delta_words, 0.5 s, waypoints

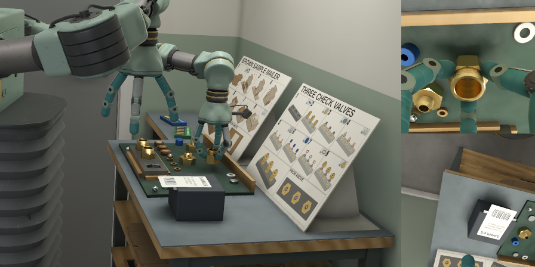R -103 316 1316, 0 100 0, 0 0 100, 142, tips 0 -82 147, 71 41 147, -71 41 147. L 71 514 1781, 0 100 0, 69 0 -73, 30, tips 0 23 146, 20 -12 146, -20 -11 146. Base. Camera 572, 2 25 97, 100 -7 0

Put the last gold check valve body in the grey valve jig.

R left 1 tipaway 0 L left 109 up 35 near 55 cw 1 close 15t500477487i469518479m531517479 B500500500
